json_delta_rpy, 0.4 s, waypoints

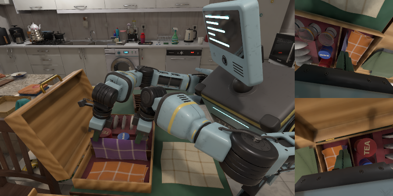R 682 -219 933, 27 -16 -95, -53 -85 0, 2. L 536 -127 931, 25 -16 -95, 53 85 -1, 2. Base. Camera 734 342 1386, -41 -79 -46, -89 46 -1

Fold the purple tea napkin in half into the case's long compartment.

{"right": {"position": {"x": 7.3, "y": 12.2, "z": -18.8}, "grip": 0.00}, "left": {"position": {"x": 7.4, "y": 12.0, "z": -19.3}, "rotation": {"roll": 0.0, "pitch": 0.1, "yaw": 0.0}, "grip": 0.00}, "base": {"forward": -0.2, "left": -0.2, "turn_left": 0.0}}
